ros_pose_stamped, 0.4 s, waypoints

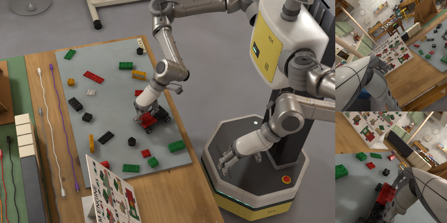R 628 55 51, 1 1 -100, 93 37 1, 29, tips 15 20 121, 17 81 123, 7 48 68, -12 47 60. L 452 513 323, 0 0 -100, -100 0 0, 104, tips 9 10 133, 25 -112 135, 6 -113 135, -11 -113 131. Base. Camera 951 1218 1518, -22 -61 -76, -96 29 4
right_pose: {position: {x: 0.6281, y: 0.0549, z: 0.0505}, orientation: {x: 0.563, y: 0.826, z: 0.006, w: 0.003}}
right_gripper: {position: 0.0285}
right_thumb: {thumb_x: 0.0147, thumb_y: 0.0197, thumb_z: 0.1213}
right_index: {index_x: 0.0167, index_y: 0.0805, index_z: 0.1227}
right_middle: {middle_x: 0.0066, middle_y: 0.0483, middle_z: 0.0680}
right_ring: {ring_x: -0.0115, ring_y: 0.0470, ring_z: 0.0600}
left_pose: {position: {x: 0.4516, y: 0.5133, z: 0.3225}, orientation: {x: 0.706, y: -0.708, z: -0.001, w: 0.000}}
left_gripper: {position: 0.1037}
left_thumb: {thumb_x: 0.0088, thumb_y: 0.0100, thumb_z: 0.1331}
left_index: {index_x: 0.0249, index_y: -0.1124, index_z: 0.1349}
left_middle: {middle_x: 0.0065, middle_y: -0.1126, middle_z: 0.1353}
left_ring: {ring_x: -0.0114, ring_y: -0.1133, ring_z: 0.1313}
base: {forward: 0.0000, left: 0.0000, turn_left: 0.000}

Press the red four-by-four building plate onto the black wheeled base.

right_pose: {position: {x: 0.6273, y: 0.0544, z: 0.0310}, orientation: {x: 0.563, y: 0.826, z: 0.003, w: 0.002}}
right_gripper: {position: 0.0139}
right_thumb: {thumb_x: 0.0154, thumb_y: 0.0275, thumb_z: 0.1208}
right_index: {index_x: 0.0177, index_y: 0.0721, index_z: 0.1212}
right_middle: {middle_x: 0.0066, middle_y: 0.0483, middle_z: 0.0679}
right_ring: {ring_x: -0.0115, ring_y: 0.0471, ring_z: 0.0600}
left_pose: {position: {x: 0.4529, y: 0.5136, z: 0.3213}, orientation: {x: 0.706, y: -0.708, z: -0.001, w: 0.001}}
base: {forward: 0.0000, left: -0.0001, turn_left: 0.000}
